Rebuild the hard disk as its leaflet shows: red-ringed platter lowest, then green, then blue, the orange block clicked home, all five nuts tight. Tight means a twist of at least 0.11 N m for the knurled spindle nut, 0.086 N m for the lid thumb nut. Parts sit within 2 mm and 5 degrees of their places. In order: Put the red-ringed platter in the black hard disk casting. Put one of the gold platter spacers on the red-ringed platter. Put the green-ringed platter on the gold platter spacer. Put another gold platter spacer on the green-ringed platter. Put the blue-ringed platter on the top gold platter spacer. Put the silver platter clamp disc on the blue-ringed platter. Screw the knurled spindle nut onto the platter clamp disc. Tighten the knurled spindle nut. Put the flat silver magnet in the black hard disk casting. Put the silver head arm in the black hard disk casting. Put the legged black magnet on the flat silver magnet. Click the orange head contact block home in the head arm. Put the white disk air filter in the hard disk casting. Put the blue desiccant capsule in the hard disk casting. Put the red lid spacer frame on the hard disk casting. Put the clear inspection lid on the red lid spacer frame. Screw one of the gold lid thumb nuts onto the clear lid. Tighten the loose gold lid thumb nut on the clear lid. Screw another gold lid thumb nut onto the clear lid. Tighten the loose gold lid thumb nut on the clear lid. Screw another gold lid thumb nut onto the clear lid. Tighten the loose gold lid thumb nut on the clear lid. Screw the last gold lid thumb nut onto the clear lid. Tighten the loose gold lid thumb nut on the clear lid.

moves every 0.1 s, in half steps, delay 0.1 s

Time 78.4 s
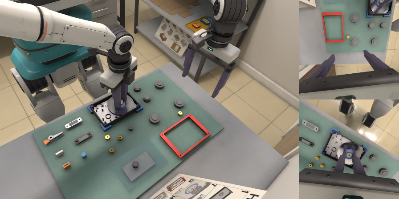C551 R488652366500600500542500591024e432549330 L554627370500600500429500570112e545561445

R500500500500390500500
R500502500500390500500
R500500500500390500500
R500500500500390500500
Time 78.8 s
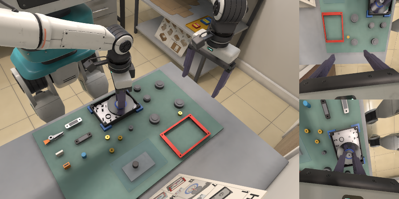C551 R488652366500600500461500592024e431553327 L554627370500600500429500570112e545561445

R502500501500390500500e497512495
R500500500500392500500
R499500502500392500500
R500500500500390500500
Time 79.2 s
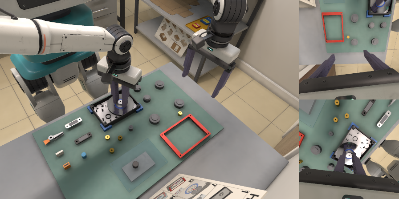C551 R488652366500600500406500533024e431557326 L554627370500600500429500570112e545561445

R500500500500390500500
R500500500500390500500e499508497
R500500500499390502500
R500500500499390502500
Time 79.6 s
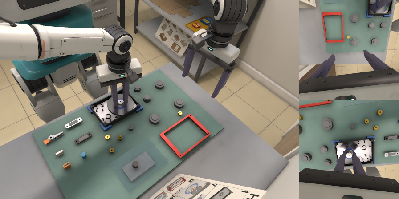C551 R488652366500600500412501452024e430559325 L554627370500600500429500570112e545561445

R500500500500390500500
R500500500500392500500e497504497
R500500500500392500500
R500500500500390500500
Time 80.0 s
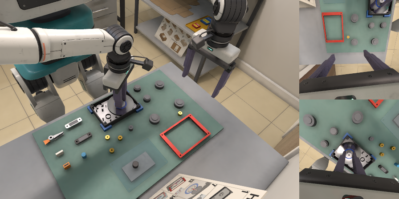C551 R488652366500600500476500403024e430561324 L554627370500600500429500570112e545561445

R500502500500398500500
R500502500500436500500
hold
hold
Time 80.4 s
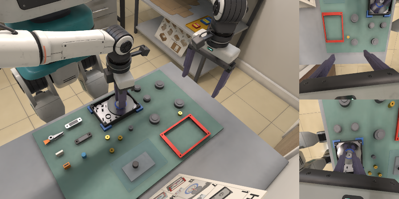C551 R488652366500600500543500410024e430563324 L554627370500600500429500570112e545561445

R500500500500500500476
hold
hold
hold
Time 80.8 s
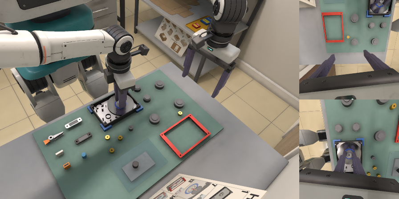C551 R488652366500600500545500411019e429563324 L554627370500600500429500570112e545561445

hold
hold
R500500500500546500500
R500500500500592500500e501488503
R500500500500608500500
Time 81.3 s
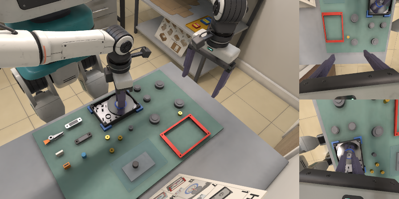C551 R488652366500600500522500402018e429563324 L554627370500600500429500570112e545561445

R500500500500610500500
R500500500500610500500
R500500500500610500500
R500500500500610500500e503484505
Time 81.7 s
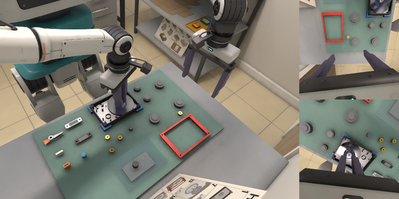C551 R488652366500600500443500418018e430561324 L554627370500600500429500570112e545561445

R500500500500610500500
R500500500500610500500
R500500500499610502500
R500500500499610502500
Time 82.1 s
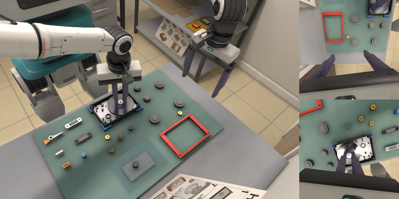C551 R488652366500600500401500488018e430558325 L554627370500600500429500570112e545561445

R500500500500610500500
R500500500500610500500e502480507
R500500500500610500500
R500500500500608500500
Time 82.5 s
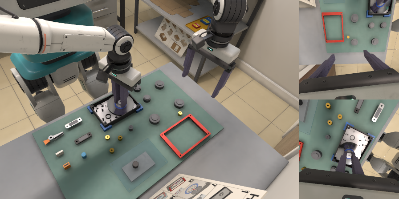C551 R488652366500600500424500565018e431556326 L554627370500600500429500570112e545561445

R500500500500608500500
R500500500500610500500
R500500500500610500500
R500500500500610500500e504478512
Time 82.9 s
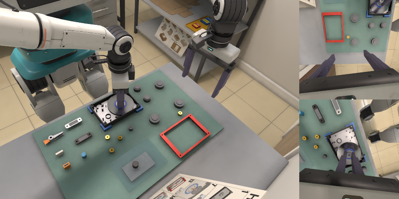C551 R488652366500600500497500600018e431553328 L554627370500600500429500570112e545561445

R500500500500610500500
R500500500500610500500
R500500500500610500500
R500500500500610500500
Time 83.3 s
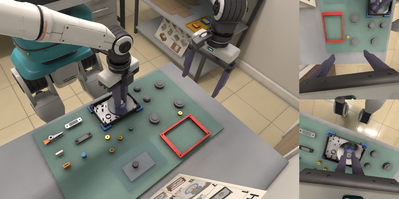C551 R488652366500600500572500569018e432548330 L554627370500600500429500570112e545561445

R500500500500610500500e507474522
R500500500500608500500
R500500500500608500500
R500500500500610500500
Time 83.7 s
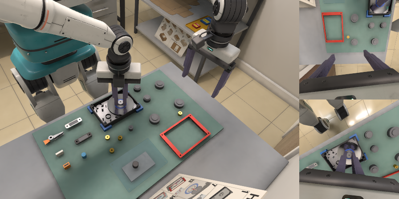C551 R488652366500600500600500493018e434543334 L554627370500600500429500570112e545561445

R500500500500602500510
R500500500499564502506
hold
R500500500500502500500
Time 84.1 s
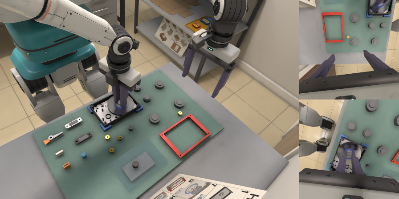C551 R488652366500600500579500438018e435539339 L554627370500600500429500570112e545561445

hold
hold
R500500500500492500500
R500500500500454500500
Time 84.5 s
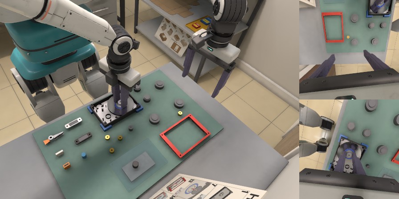C551 R488652366500600500579500439024e435539339 L554627370500600500429500570112e545561445

R500500500500412500500
R500500500500394500500
R500500500500392500500
R500500500500390500500
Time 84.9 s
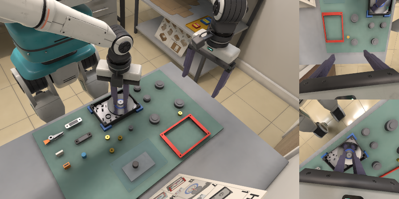C551 R488652366500600500600500499024e434542335 L554627370500600500429500570112e545561445

R500500500500390500500
R500500500500392500500
R500500500500392500500
R500500500500390500500e496516488
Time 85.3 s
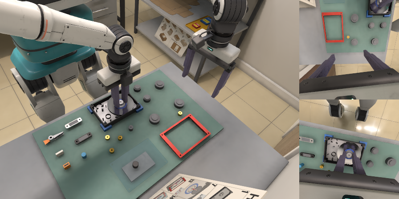C551 R488652366500600500568500573024e433548331 L554627370500600500429500570112e545561445

R500500500500390500500
R500500500500390500500
R500502500500390500500
R500500500500390500500
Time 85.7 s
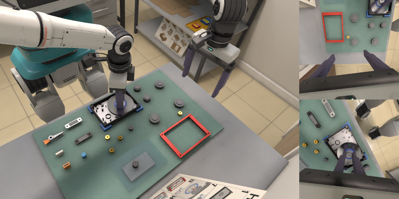C551 R488652366500600500481500598024e432553328 L554627370500600500429500570112e545561445

R498500499500392500500
R500500500502392501500e496508494
R500500500502390501500
R502500501500390500500
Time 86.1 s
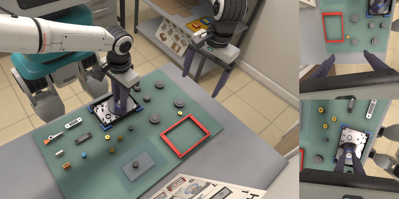C551 R488652366500600500415500552024e431556326 L554627370500600500429500570112e545561445

R500500500500390500500
R500500500500390500500
R500502500500390500500
R500500500500390500500
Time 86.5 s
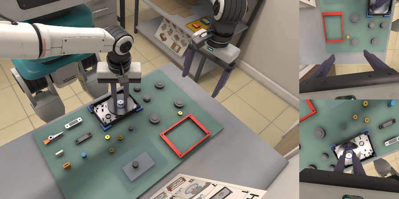C551 R488652366500600500402500481024e430559325 L554627370500600500429500570112e545561445

R500500500500392500500e497504497
R500500500500390500500
R500500500500390500500
R500500500500390500500
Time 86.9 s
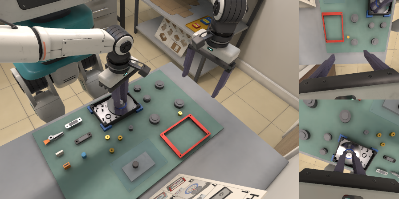C551 R488652366500600500448500415024e430561324 L554627370500600500429500570112e545561445

R500500500500390500500
R500500500500390500500
R500500500500398500500e500500500
R500500500500438500500
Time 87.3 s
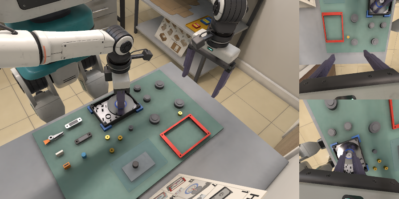C551 R488652366500600500536501407024e429563324 L554627370500600500429500570112e545561445

R500500500498478499500
hold
R500500500500500500476
hold
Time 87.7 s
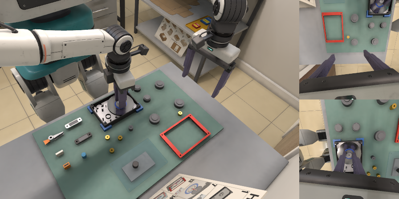C551 R488652366500600500545500411024e430563324 L554627370500600500429500570112e545561445

hold
hold
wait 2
R500500500500544500500
R500500500500588500500
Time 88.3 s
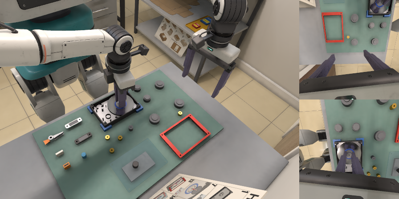C551 R488652366500600500545500411018e430563324 L554627370500600500429500570112e545561445

R500500500500602500500
R500500500500602500500
R500500500500602500500
R500500500500604500500e499486502
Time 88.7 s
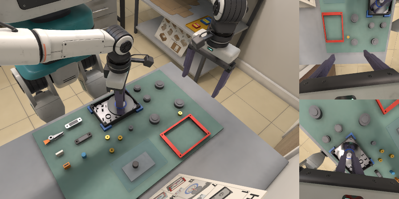C551 R488652366500600500475500403018e430562324 L554627370500600500429500570112e545561445

R500500500500604500500
R500500500500602500500
R500500500500602500500
R500500500500604500500
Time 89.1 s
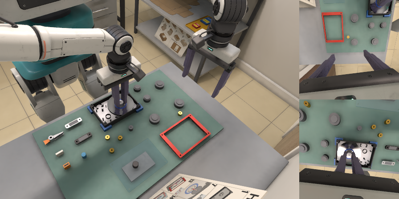C551 R488652366500600500414500449018e430560325 L554627370500600500429500570112e545561445

R500500500500604500500e503486505
R500500500500602500500
R500500500500602500500
R500500500500604500500
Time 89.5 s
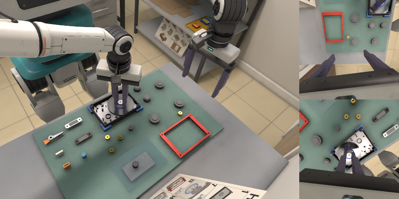C551 R488652366500600500403500524018e431557326 L554627370500600500429500570112e545561445

R500500500500604500500
R500500500500604500500e504484508
R500500500500604500500
R498500499500600500500
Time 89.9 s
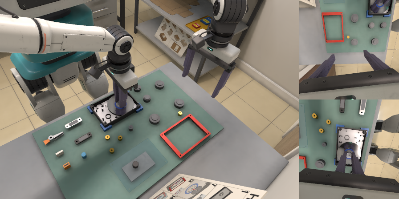C551 R488652366500600500448500586018e431555327 L554627370500600500429500570112e545561445

R500500500500582500500
R500500500500562500500
R500500500500536500500e504488508
R500500500500516500500
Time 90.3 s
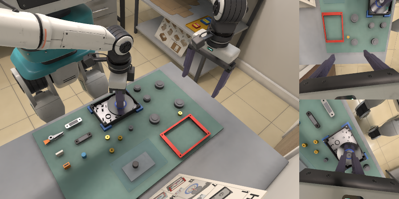C551 R488652366500600500511500599019e432552328 L554627370500600500429500570112e545561445

hold
hold
R500500500500524500500
R500500500500544500500
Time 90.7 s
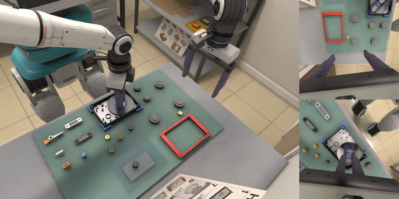C551 R488652366500600500514500599018e432551329 L554627370500600500429500570112e545561445

R500500500500540500500
R500500500500530500500
R500500500500518500500
R500500500500508500500
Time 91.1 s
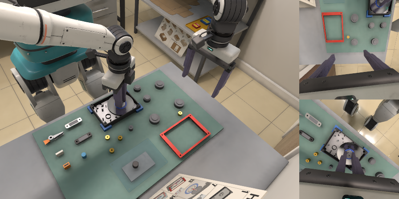C551 R488652366500600500541500591018e432550329 L554627370500600500429500570112e545561445

R500500500500504500500
hold
hold
R500500500500522500500
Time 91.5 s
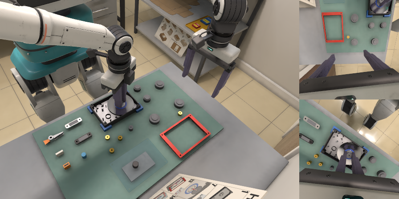C551 R488652366500600500544500590018e432550329 L554627370500600500429500570112e545561445

R500500500500544500500
R500500500500542500500
R500500500500530500500
R500500500500518500500
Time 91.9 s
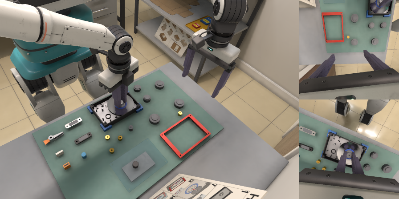C551 R488652366500600500563500577019e432549330 L554627370500600500429500570112e545561445

R500500500500510500500
hold
hold
R500500500500500500510
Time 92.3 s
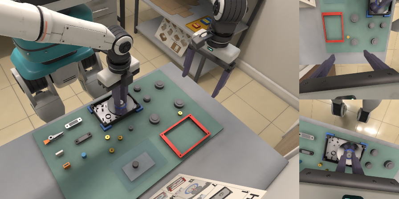C551 R488652366500600500570500572018e432549330 L554627370500600500429500570112e545561445

R500500500500500500506
hold
hold
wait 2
R500500500500494500500
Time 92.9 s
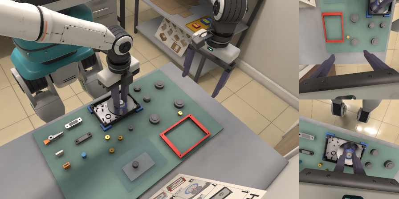C551 R488652366500600500570500572024e432549330 L554627370500600500429500570112e545561445

R500500500500456500500
R500500500500416500500
R501500498500400500500
R500500500500396500500
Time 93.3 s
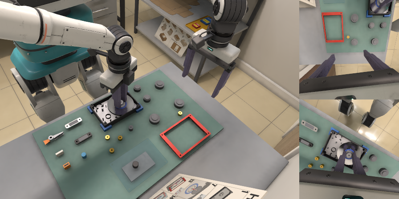C551 R488652366500600500534500594024e432552328 L554627370500600500429500570112e545561445

R498500499500396500500
R500500500500396500500e497510495
R500500500500394500500
R502500501500394500500
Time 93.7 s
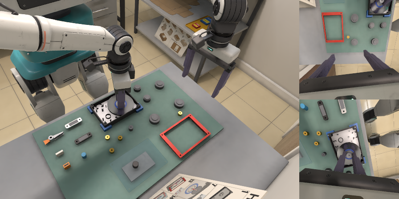C551 R488652366500600500466500594024e431554327 L554627370500600500429500570112e545561445

R500500500500396500500
R500500500500396500500
R500500500500396500500
R498500499500396500500e499506497
